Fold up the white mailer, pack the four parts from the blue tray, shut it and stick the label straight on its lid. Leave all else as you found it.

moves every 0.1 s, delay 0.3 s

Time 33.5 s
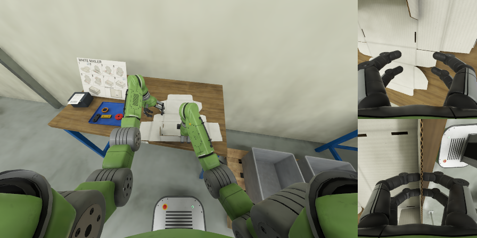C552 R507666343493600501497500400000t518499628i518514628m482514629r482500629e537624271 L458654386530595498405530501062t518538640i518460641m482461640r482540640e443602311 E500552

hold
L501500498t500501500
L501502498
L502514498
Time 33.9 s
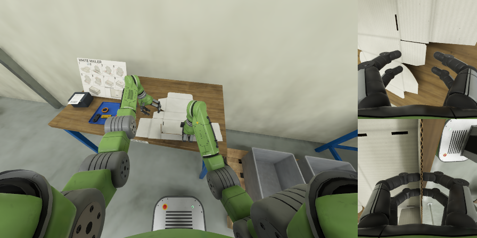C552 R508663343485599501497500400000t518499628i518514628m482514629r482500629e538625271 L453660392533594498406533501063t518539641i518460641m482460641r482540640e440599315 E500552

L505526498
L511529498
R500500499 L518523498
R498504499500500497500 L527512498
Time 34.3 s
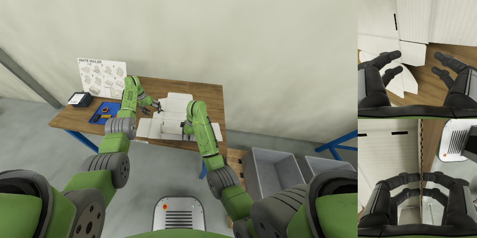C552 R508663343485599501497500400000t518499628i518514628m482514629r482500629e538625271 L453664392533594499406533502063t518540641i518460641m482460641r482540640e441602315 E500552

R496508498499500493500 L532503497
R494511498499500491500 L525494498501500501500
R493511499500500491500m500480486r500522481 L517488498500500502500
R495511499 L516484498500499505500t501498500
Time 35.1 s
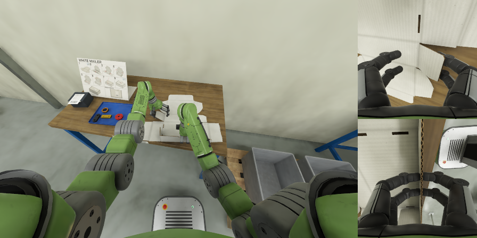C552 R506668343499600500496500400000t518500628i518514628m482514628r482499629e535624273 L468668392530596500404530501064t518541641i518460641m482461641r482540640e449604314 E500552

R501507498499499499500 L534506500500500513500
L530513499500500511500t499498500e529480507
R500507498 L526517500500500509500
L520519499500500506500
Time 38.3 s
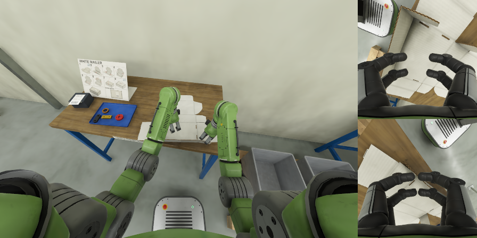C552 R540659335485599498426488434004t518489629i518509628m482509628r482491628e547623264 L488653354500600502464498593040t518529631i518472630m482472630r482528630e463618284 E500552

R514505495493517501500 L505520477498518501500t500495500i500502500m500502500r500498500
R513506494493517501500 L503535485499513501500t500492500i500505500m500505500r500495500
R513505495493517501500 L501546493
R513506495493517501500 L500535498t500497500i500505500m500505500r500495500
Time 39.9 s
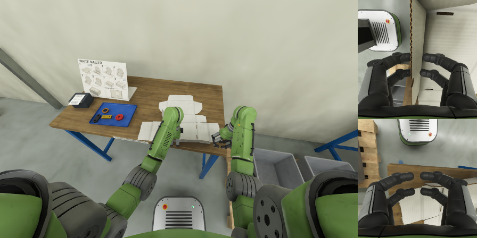C552 R557666329474595485404474505010t518487630i518513631m482513631r482487631e552618265 L491671340500600500502500600011t518515631i518488630m482488631r482512630e460628272 E500552

Lt500496500i500500499m500500499r500501500
Lt500495500i500500499m500500499r500500499
Lt500495500r500500499
Lt500496497i500510495m500511494r500491495
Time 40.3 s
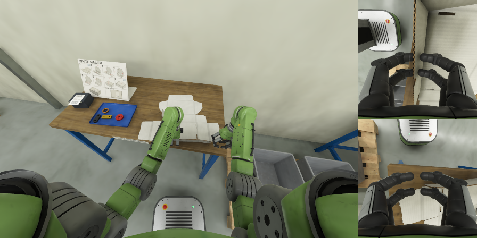C552 R557666329474595485404474505010t518487630i518513631m482513631r482487631e552619265 L491670340500600500502500600003t518511631i518492631m482491632r482509631e460628272 E500552

Lt500491492i500520486m500521486r500482488
L499503498t500485487i500527479m500527479r500477482
L499506499i500525480m500525480
L499507500t500486489i500523483m500524482r500476483
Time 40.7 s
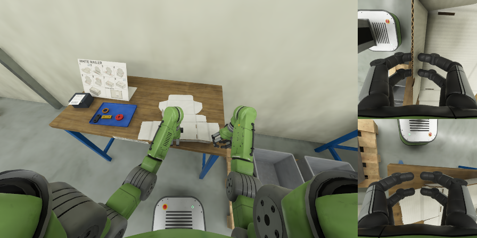C552 R557666329474595485404474505010t518487630i518513631m482513631r482487631e552619265 L491670340500600500502500600001t518508631i518491631m482490631r482507630e460628272 E500552

L499508502
R500500501 Lm500524483
Lr500477484
hold
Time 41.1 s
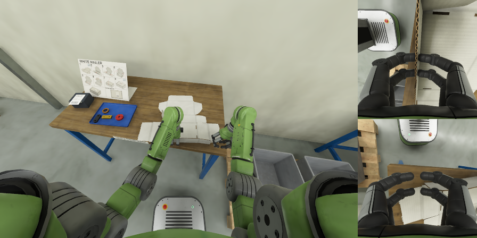C552 R557666329474595485403474505010t518487630i518513631m482513631r482487631e552619265 L491670341500600501502499600000t518507629i518493629m482493630r482508629e461629273 E500552

hold
hold
hold
hold
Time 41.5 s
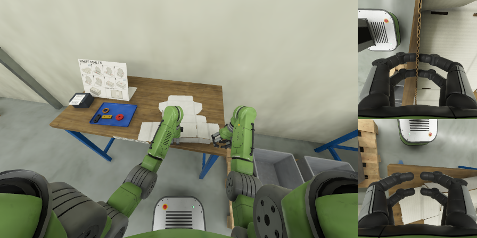C552 R557666330474595485403474505010t518487630i518513631m482513631r482487631e553619266 L492670342501600501502499600000t518507629i518493629m482493630r482508629e461628274 E500552

R499500501
hold
R499499501
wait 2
R494519499498501500500e498506500 L499509498
R488537500496501500500e497513502 Le500503499
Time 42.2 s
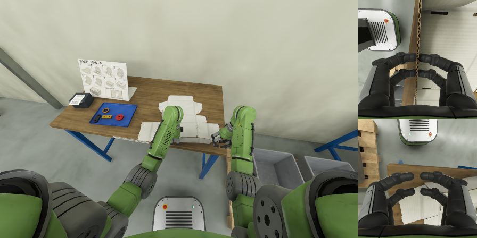C552 R557666330474595485403474505010t518487630i518513631m482513631r482487631e553619266 L492670342501600501502499600000t518507629i518493629m482493630r482508629e461628274 E500552

R486536515496501500500 L499510498
R487521533498501500500
R485509545501501500500
R480504546504501499500
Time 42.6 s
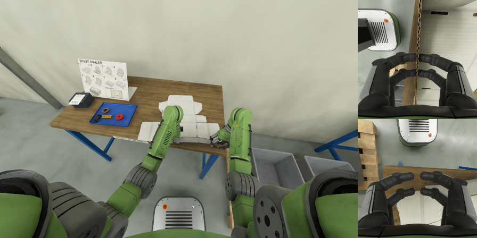C552 R554674330474595482404474507010t518487630i518513631m482513631r482487631e552622269 L492670342501600501502499600000t518507629i518493629m482493630r482508629e461628274 E500552

R473500544507500499500
R467499538508500500500
R461499528509500500500
R457499514510501500500
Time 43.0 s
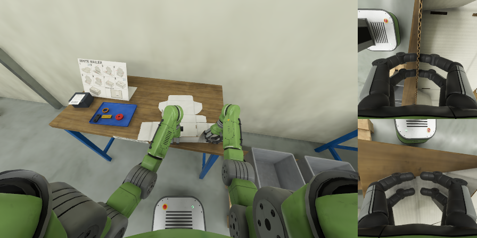C552 R548678345474595482404475508010t518487630i518513631m482513631r482487631e552623280 L491670342501600501502499600000t518507629i518493629m482493630r482508629e461628274 E500552

R457500493510501500500
R462500477509500500500i500501500
R477500479506500500500
R491498493t500498500i500503500m500502500r500498500
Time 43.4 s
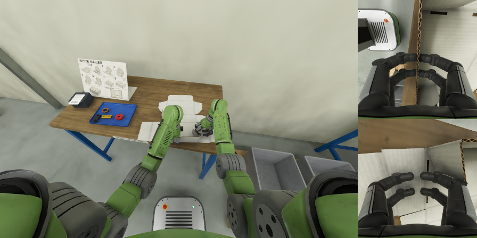C552 R534678357474596493403475505010t518487630i518513631m482513631r482487631e547625285 L492670342501600501502499600000t518507629i518493629m482493630r482508629e461627274 E500552

R497490515i500503500
R498479529t500498500i500504500m500503500r500497500
R501466530t500495500i500507500m500505500r500495500
R506459523t500498500i500503500m500502500r500497500
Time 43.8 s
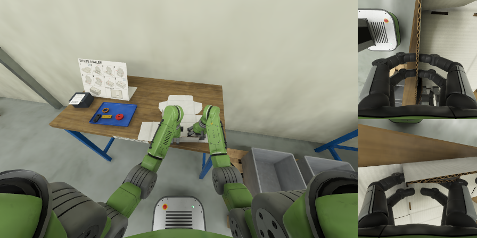C552 R523677352475597501403475503011t518486630i518514630m482514631r482487631e544630276 L492670343501600501502499600000t518507629i518493629m482493630r482508629e461628275 E500552

R514461523500500501500t500493500i500506500m500507500r500493500
R521468527t500489501i500509500m500511500r500489500 L499509497
R527478534500500501500t500485503i500514503m500516503r500485503 L499505498
R530485537500500501500t500486508i500516510m500517510r500483510 L498500498
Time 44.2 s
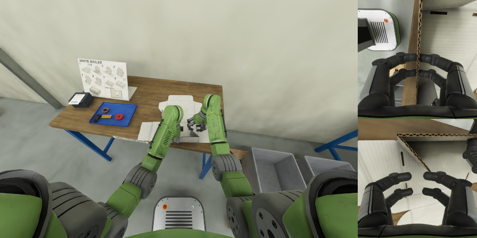C552 R524663362474597501403474503021t518482630i518519631m482518631r482482631e545620289 L492670342501600501502499600000t518507629i518493629m482493630r482508629e461628274 E500552

R531491538500500502500t500490508i500512509 L496495498499500497500
R531495537501500502500i500507506r500493506 L494491499499500492500
R527509532502500503500m500502502 L493487499500499490500i500523482m500524481r500476483
R521522525502501503500t500498502 L493487497500499490500
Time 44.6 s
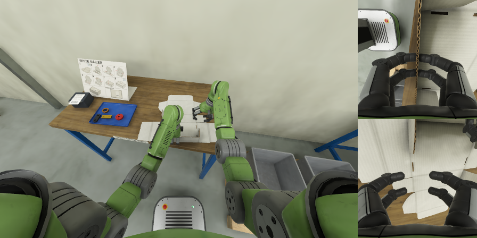C552 R535655376472596500404472503054t518465636i518536637m482536637r482464638e550609302 L491669341501600500502500600000t518507630i518493630m482493630r482508629e460627273 E500552

R512520514501501502500t500500501 L495491498500500493500
hold
R500501500t500500499
Rt500499500
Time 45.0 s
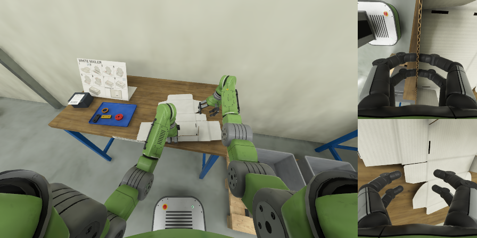C552 R545660388468595500405468503062t518461641i518540641m482540641r482460641e556603312 L489665341514599500501500600000t518507630i518493630m482493631r482508630e457627271 E500552

R499500499501500500500
hold
Lm500524479r500476481
L498500499
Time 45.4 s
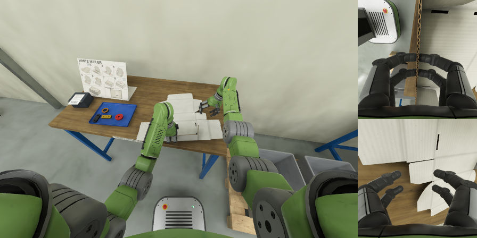C552 R546661389468595500405468503062t518461641i518540641m482540641r482460641e556603312 L489664341515599500502500600000t518507630i518493630m482493631r482508630e457627271 E500552

hold
hold
hold
R498513499
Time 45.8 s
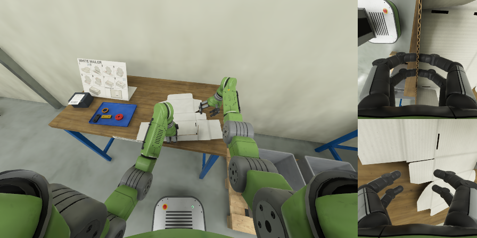C552 R546661389468595501405468503063t518461641i518540641m482540641r482460641e556604312 L489665341514599500502500600000t518507630i518493630m482493631r482508630e457627271 E500552

R495527500
R488531500
R482524501 L500500499
R473514500 L502504499500500503500
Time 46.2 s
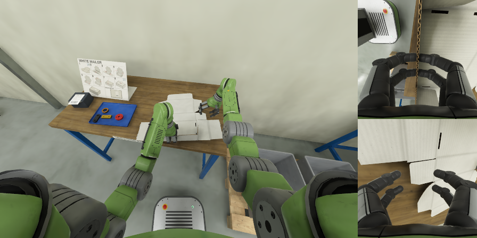C552 R545666390468595501405468503063t518461641i518540641m482540641r482460641e555605312 L489665341514599500502500600000t518507630i518493630m482493631r482508630e457627271 E500552

R468504499 L504508498500500507500
R474493499501500499500 L506511498500500510500
R483486498500500498500 L506511499500500509500
R484482498500500495500 L505510499500500506500
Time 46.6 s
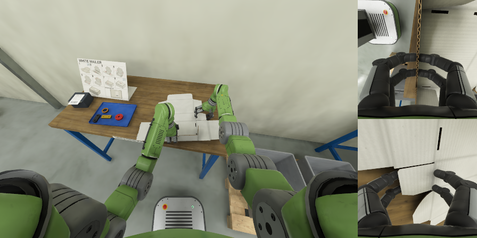C552 R537673390468595500405468503063t518460641i518540641m482540641r482460641e552606313 L489666341511599500502500600000t518507630i518493630m482493631r482508630e457627271 E500552

R479482499500500492500 L502510499
R472487499500500489500 L500509498
R468491500500500488500 Lt501486489m500524482r500476483
R466499501499500488500t501502500
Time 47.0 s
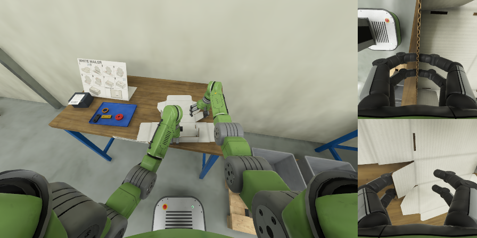C552 R529668391472596501404472502064t518460641i518540641m482540641r482460641e547606312 L491669341501600500500500600000t518507630i518493630m482493630r482508629e460627273 E500552

R466507501499500488500e471481507
R469514501500500489500e472480508
R474517501500500490500
R481519500500500494500
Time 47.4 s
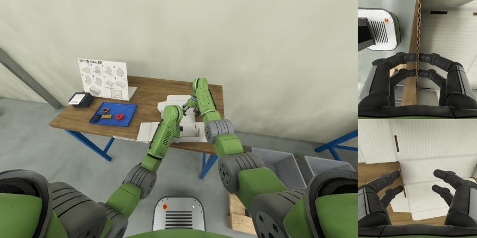C552 R517666391489599500401489503064t519460641i518540641m482540641r482460641e538603315 L491670342501600501501499600000t519507629i518493629m482493630r482508629e461628274 E500552

R486517501t499502499
R493513500t499501499 L500509498
R499503501t500499500
R507491500503500500500e506527489
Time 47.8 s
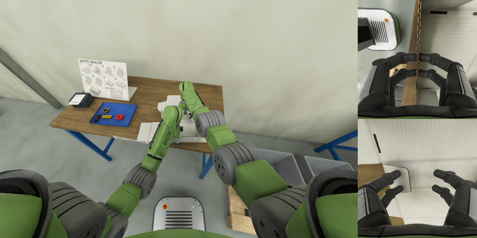C552 R508674391500600500400500503063t519461641i518540641m482540641r482460641e528595318 L491670342501600501501499600000t519507630i518493629m482493630r482508629e461628274 E500552

R514481500505500500500r500501500
R518476497507500500500
R522473502509500499500
R529472510512500497500
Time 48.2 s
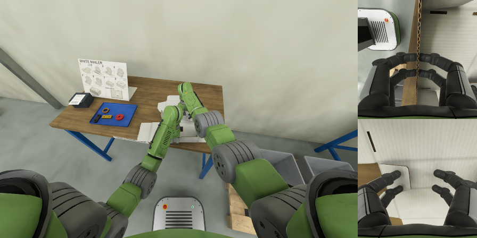C552 R509673392500600503400500503063t519461641i518540641m482540641r482460641e528602315 L492671342501600501501499600000t519507629i518493629m482493630r482508629e461628273 E500552

R536474518515501496500
R539480524517501496500
R538493527517501495500t500504495i500494492m500494492r500505492
R535508531516502495500t500511490i500489490m500489490r500511490
